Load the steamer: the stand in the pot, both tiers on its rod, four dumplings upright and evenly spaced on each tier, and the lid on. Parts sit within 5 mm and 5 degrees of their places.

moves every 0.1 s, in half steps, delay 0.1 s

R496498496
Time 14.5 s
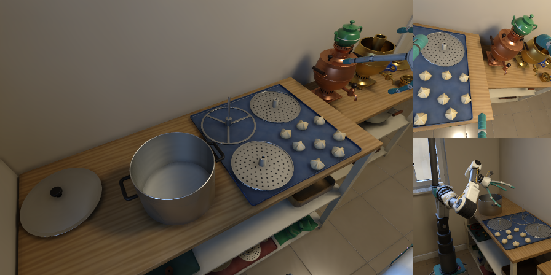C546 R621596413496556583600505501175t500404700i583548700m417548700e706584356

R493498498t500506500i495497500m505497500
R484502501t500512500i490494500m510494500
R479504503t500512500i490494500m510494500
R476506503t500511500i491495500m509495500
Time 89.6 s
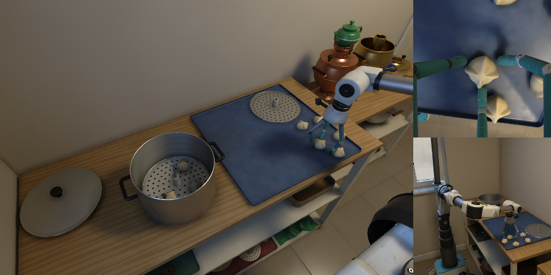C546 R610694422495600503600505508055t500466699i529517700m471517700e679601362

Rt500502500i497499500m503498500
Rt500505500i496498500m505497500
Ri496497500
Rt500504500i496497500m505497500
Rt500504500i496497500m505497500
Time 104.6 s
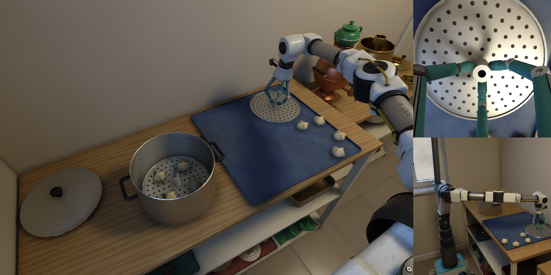C546 R576688487499599510600501501021t500482699i514508699m486509699e613603397

R496428493i485490494
R494396487
R480380472
R457386450
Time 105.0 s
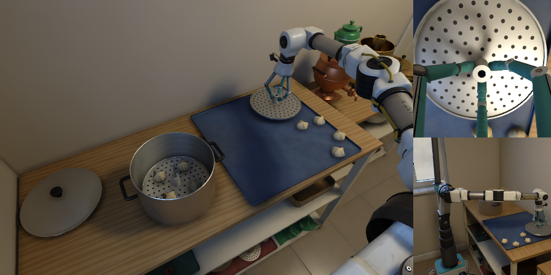C546 R576677487499599511600501501021t500482699i514509699m485508699e616596397

R437402428
R421420413e520448492
R412432404e513454494
R408440399e502458493
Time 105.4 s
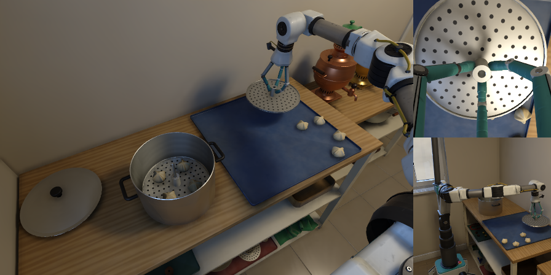C546 R568664479499599511600501501021t500482699i514509699m485508699e620588396

R407442398
R410442398
R408442399
R408442399
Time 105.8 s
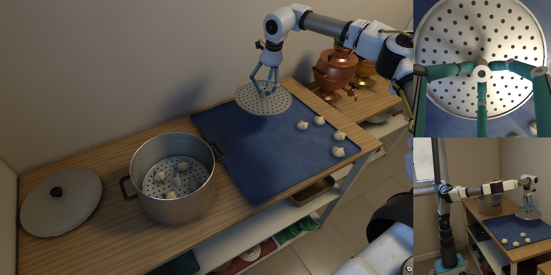C546 R551654461499599511600501501021t500482699i514509699m485508699e620580394

R407442398
R407442398
R407442398e455464495
R407446398e449464495
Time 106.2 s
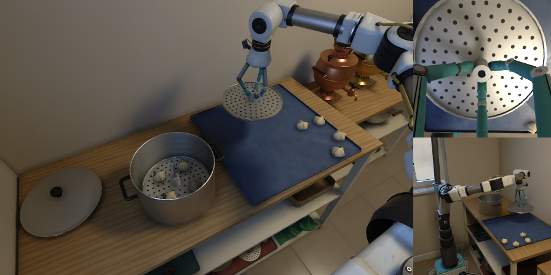C546 R539647448499599511600501501021t500482699i514509699m485508699e616576394

R406450399e445466493
R406458397e442470493
R403468396499498501500i485489493
R402480392
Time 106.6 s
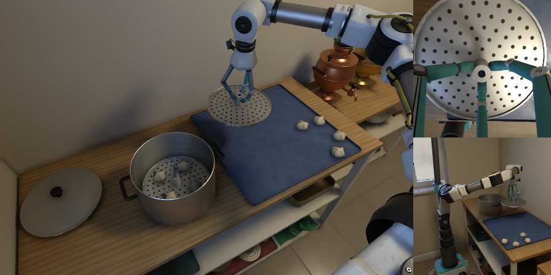C546 R524639432499599511600501501021t500482699i514509699m485508699e608570393

R402490392
R402500392
R400504393
R400508393
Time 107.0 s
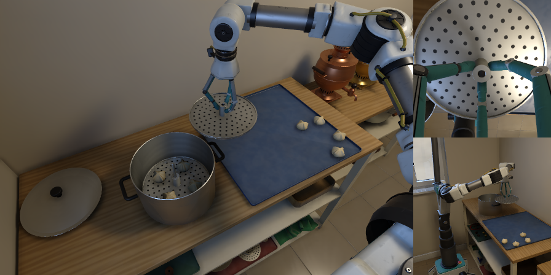C546 R508637416498599510600502502021t500482699i514508699m485508699e597567391

R402508392e408490479
R402508392
R402508392
R402508392
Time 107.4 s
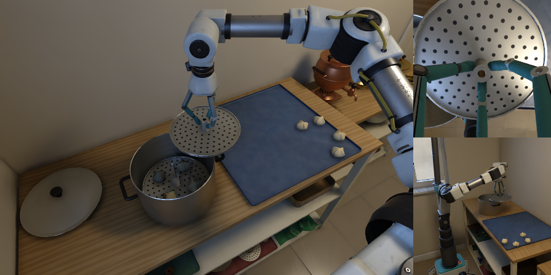C546 R492639399498599510600501502021t500482699i514508699m485508699e582565388

R403508394
R406508397
R416506408
R433504426
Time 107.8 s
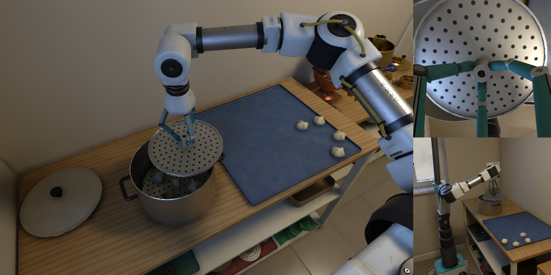C546 R475641381498599510600501502021t500482699i514508699m485508699e563565381

R454502450
R476500471i486489494m515489494
R489498485
hold
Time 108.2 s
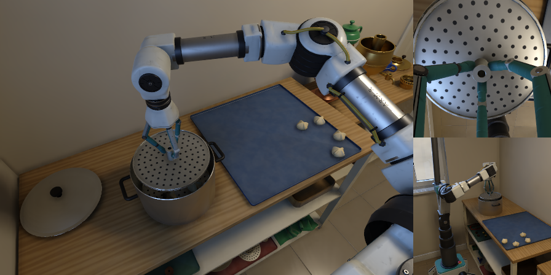C546 R467642374498599510600501502021t500482699i514508699m485508699e557566378

hold
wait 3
R499498499
R500498500501500499500
hold
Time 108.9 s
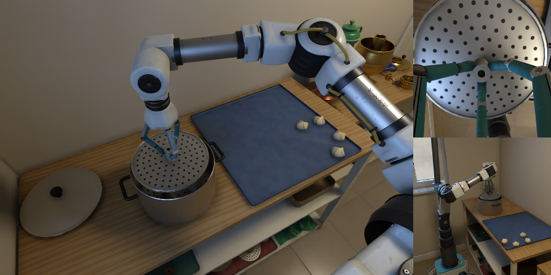C546 R467642373498599510600502502021t500482699i514508699m485508699e557566378

hold
hold
R502512496499500499500
R503526497
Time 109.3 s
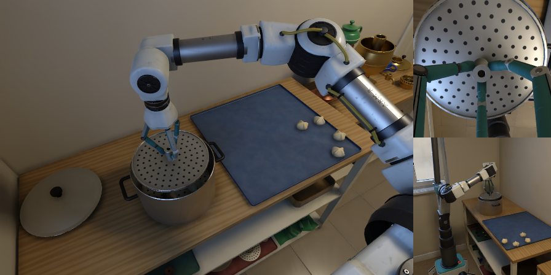C546 R467642374499599510600501502021t500482699i514508699m485508699e557566378

R503534497
R501530499
R500526497
R499522496
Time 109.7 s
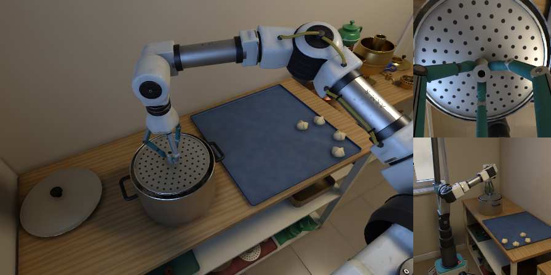C546 R468647374499600510600500502021t500482699i514508699m485508699e556568379

Ri486488494m516490494
R499506496
hold
hold
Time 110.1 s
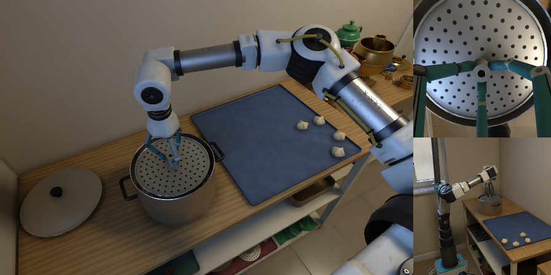C546 R467650374499600510600501502021t500482699i514508699m486508699e556570379

R500498497
hold
R500500497
R500514497
R500532497499500501500
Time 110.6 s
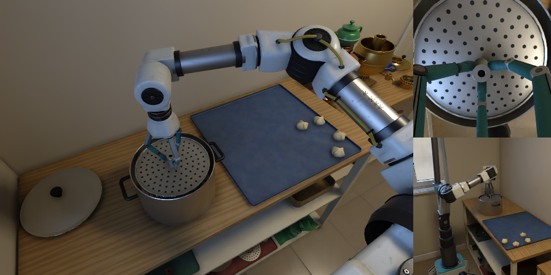C546 R468651373499600510600501502021t500482699i514508699m486508699e556570379

R500550497
R500560497
R500556497
R499548496e496522504
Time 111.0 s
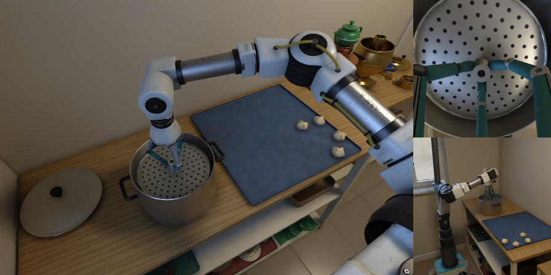C546 R468659373499600509600501502021t500482699i514508699m486508699e556574380

R499536496m515489494
R499530496t500509497i489492495m511492495
R500518497t500503499i496497499m504497499
Rt500499500i501500500m500501500
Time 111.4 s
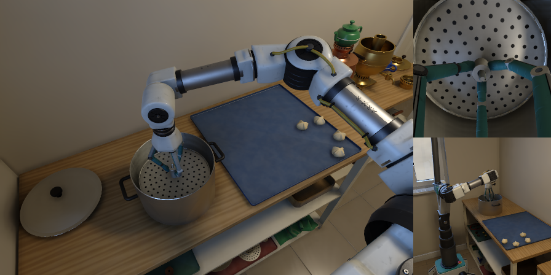C546 R467665373499600509600501502022t500481699i515508699m485508699e555577381

Rt500499500i501501500m499501500
R500498497t500499500i502501500m498501500
Rt500498500i502501500m498501500
Rt500495500i506503500m494503500
Rt500493500i506504500m494504500
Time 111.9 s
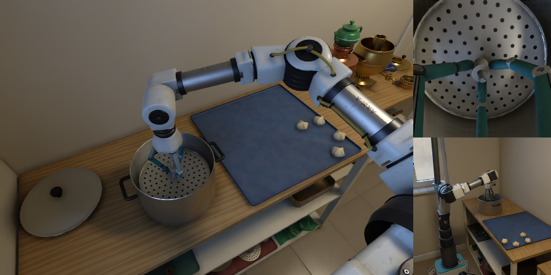C546 R468666373499600509600501502027t500479699i517509699m483510699e555577381

Rt500496500m495503500
Ri502502500
Ri501501500
hold
hold
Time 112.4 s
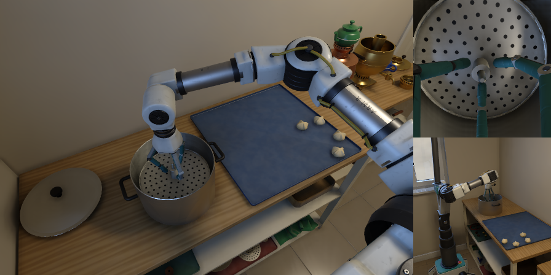C546 R468666373499600509600501502041t500473699i523513699m477513699e555577381

R500474497
R500446497
R506410500501500501500
R515390505506500503500t500497500i503502500m497502500
R544394519511498509500t500493500i506503500m494504500
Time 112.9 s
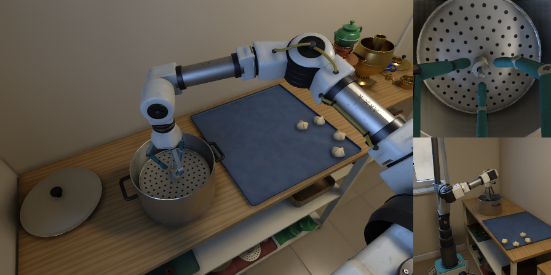C546 R468657374498600509600502502042t500473699i524514699m476514699e558572381

R578416535519498515500i505503500m495503500
R608448550527498521500e641440536
R625474557531498526500e663450536
R630490560533498527500
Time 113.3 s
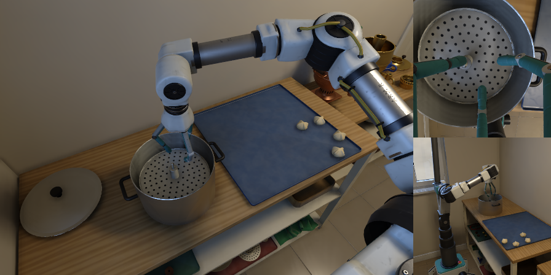C546 R479645381489597520599510503055t500466699i529517700m471517700e577562385

R633498560533498527500
R632502561533500524500
R632504561532500523500
R630508560530500521500e667514499
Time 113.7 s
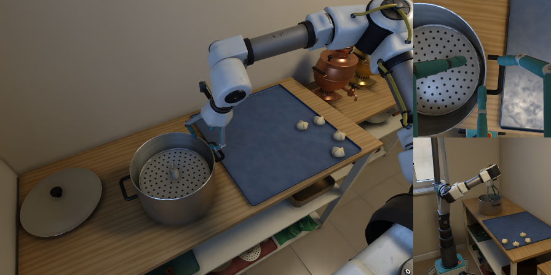C546 R497644391476591535597523507055t500466699i529517700m471517700e598559388

R629510561527498518500e667526491
R627516563522500512500e662538485
R627522563518500508500e658550478
R624528565514502503500
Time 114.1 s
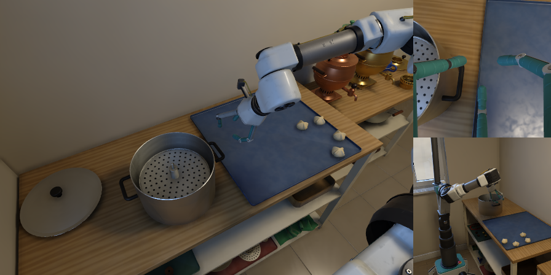C546 R518645402467581549594532512055t500466699i529517700m471517700e624562387

R623530564511502498500
R620536564507502493500
R619540565503504489500e614564459
R616544565499504484500e600558458
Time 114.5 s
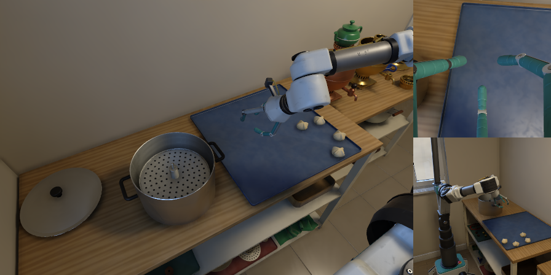C546 R537650414466577554594532513055t500466699i529517700m471517700e647572383

R616546565497504481500e587562459
R615548563495504480500e580568460
R616550565492506480500
R616552565492506480500
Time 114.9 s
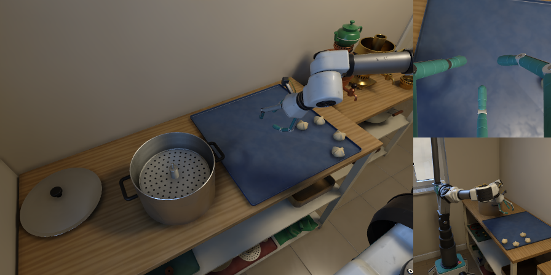C546 R556658424474580554596524511055t500466699i529517700m471517700e662581376

R614550566494506478500
R614552566494504478500
R613550565494504478500
R612548563494504478500
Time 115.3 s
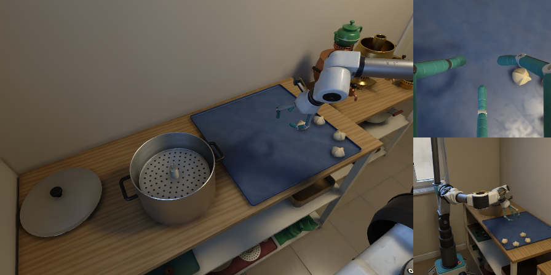C546 R576666435485585551599513508055t500466699i529517700m471517700e670589371

R606546560492504480500
R588538549495504483500
R568528539496504487500
R541516522
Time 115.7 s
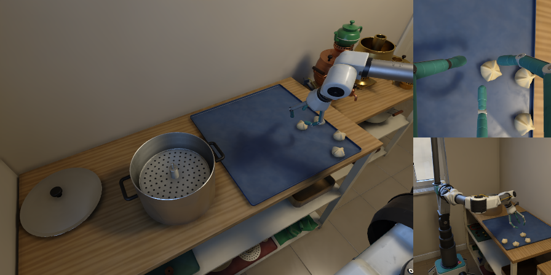C546 R593675445495588547600503505055t500466699i529517700m471517700e673594368

hold
hold
hold
hold
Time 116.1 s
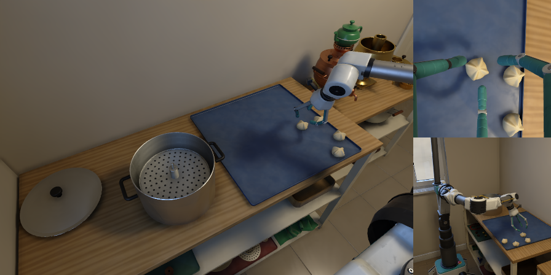C546 R599677448498588547600500504055t500466699i529517700m471517700e674594368

R500500500493500498500
R498504504483500496500
R497510508472502496500
R497514511463502495500
R497516514459502494500
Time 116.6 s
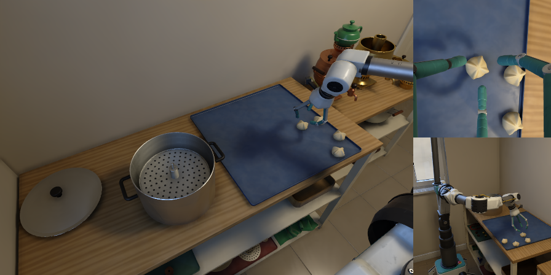C546 R599679449500593538600498504055t500466699i529517700m471517700e669592372

R497520514455500492500
R497526514454500494500
R497534514455500495500
R497542511463502495500
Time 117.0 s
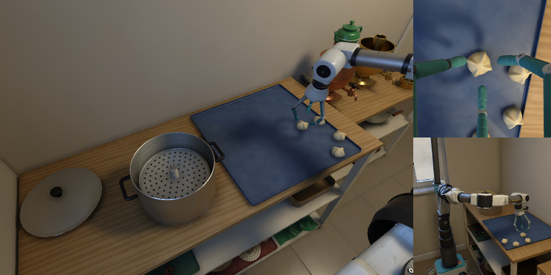C546 R599682450504598517600495504055t500466699i529517700m471517700e661590379

R497548508473502497500
R497546503485500498500
R499540499
R500526497497500500500
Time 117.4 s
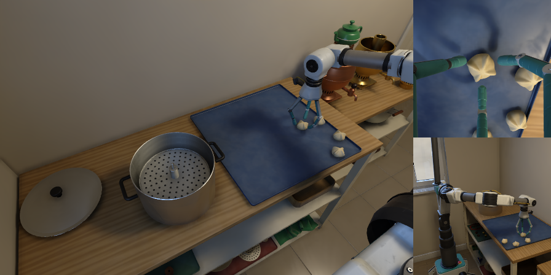C546 R599690450506600499600494504055t500466699i529517700m471517700e651592385

hold
hold
hold
hold
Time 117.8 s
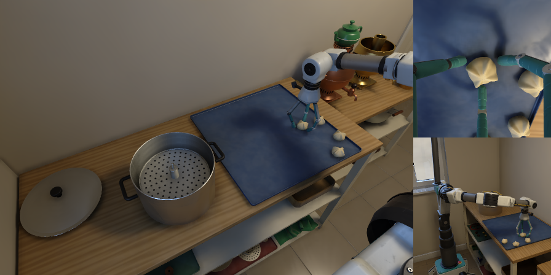C546 R599694450506600498600494505055t500466699i529517700m471517700e650594386

Rt500502500i498499500m502498500
Rt500504500i496497500m504497500
Rt500504500i496497500m504497500
Rt500504500i496498500m505498500
Rt500504500i495498500m505498500
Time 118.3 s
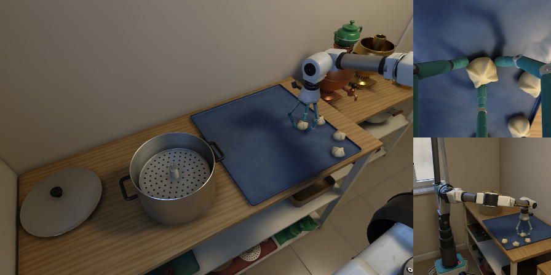C546 R599694450506600498600494504046t500470699i525514700m475514700e650594386

Rt500504500i495498500m505498500
Rt500501500i497498499m503498499
Rt500504499i492496498m508495498
R500492497
R500472497t500505499i493497498m507496498
R496444496e503480497
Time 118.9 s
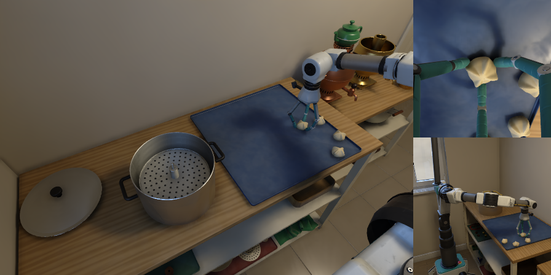C546 R599693450506600498600494504041t500472699i523513700m477513700e650594386

R486412488504500502500e513470488
R470392476507500505500e521466484
R444396454509500510500e529472479
R421414434513500515500e531476477
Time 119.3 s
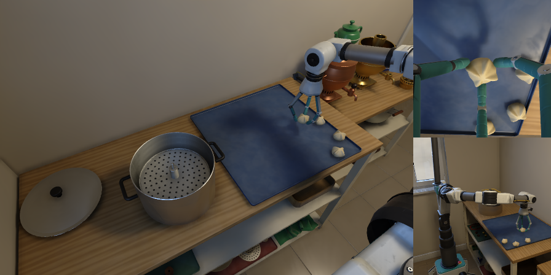C546 R596681449504600500600496504041t500472699i523513699m477513700e652590384

R403432420518500519500
R392442414519500521500i495496498
R389446411520500522500
R388450410520498522500
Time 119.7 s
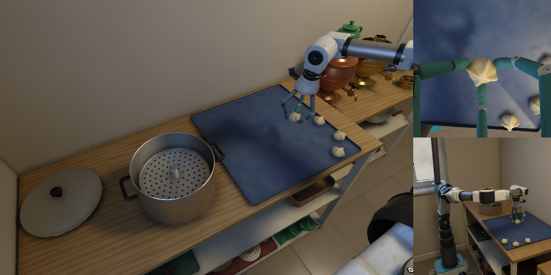C546 R581670438494599510600505504040t500472699i523513699m478513699e657586381

R388450410520498522500e509486492
R390450409520498522500e502480496
R388450410520500522500
R388452410520500522500
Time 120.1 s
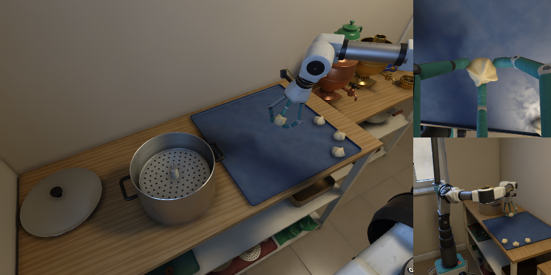C546 R562662425483596521598516506040t500472699i523512699m478513699e658584380

R388452410522500524500
R388452410522498524500
R390452409520498522500e447462519
R388454410517498522500e432454521
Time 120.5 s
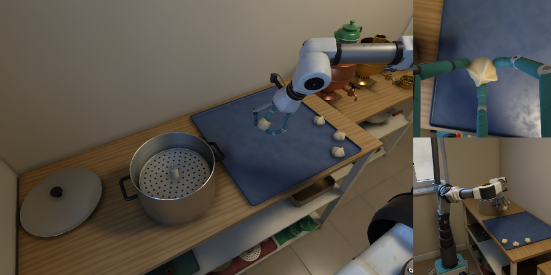C546 R544654412471590533596527509040t500472699i523512699m478513699e653579382

R385456410513500518500e411442524
R384460411i496498499m505495498
R381466411500500500500
R378470414492500491500
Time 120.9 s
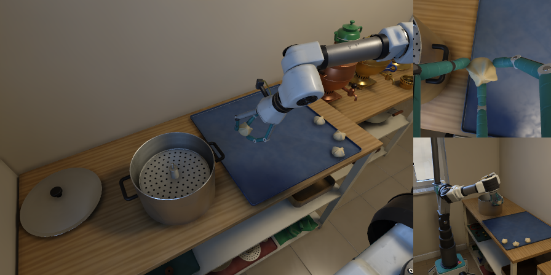C546 R523647397464585539593534511040t500472699i523512699m478512699e633568387

R378478416482500481500
R380484422474500472500e324466506
R390490430469500466500
R400494437466500463500
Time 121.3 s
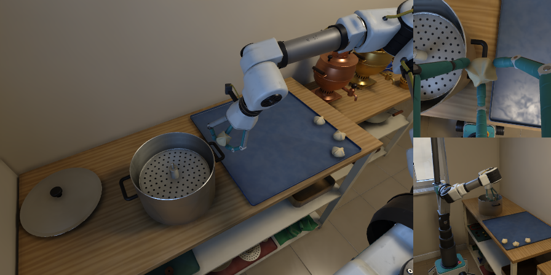C546 R507645386474592531597525508040t500472699i523513699m477512699e612562389

R409498442466500463500m506497499
R413502446466500463500
R417504448468500465500
R422504452469502466500
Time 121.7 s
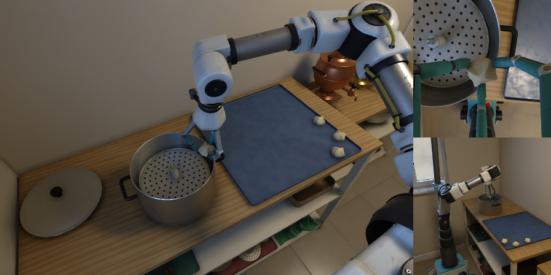C546 R492646375497599510600503505040t500472699i523513699m478512699e580563387

R435502459472502472500
R451500467478500479500
R470500479486500488500
hold
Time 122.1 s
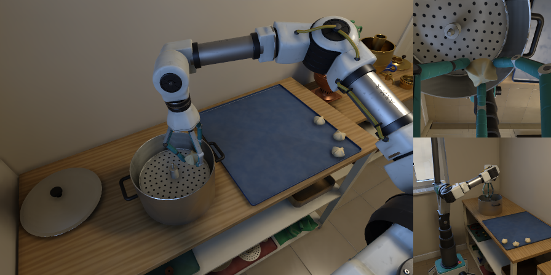C546 R484646369510599498599490505040t500472699i523513699m478512699e567568384

Ri495496499m505498498
hold
hold
R500522497
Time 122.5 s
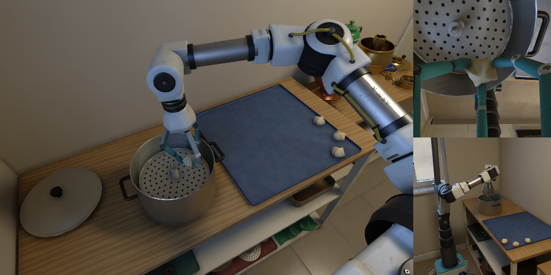C546 R483646368511599496599489505040t500472699i524512699m478512699e564569383

R500548497
R500582497501500499500e492538510
R500600497e490544509
R500596497
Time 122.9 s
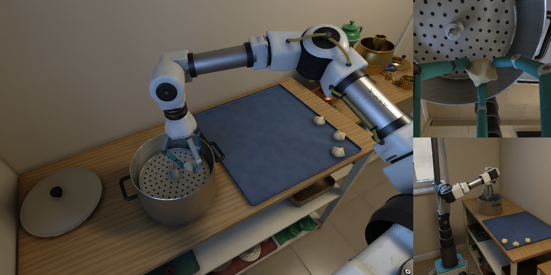C546 R483655368512599496599489505040t500472699i524512699m478512699e563572384

R502580496
R500560497t500505498i495498499m504497499
R500544497t500504499i496498500m503497500
R500528497t500501500i499499500m501499500
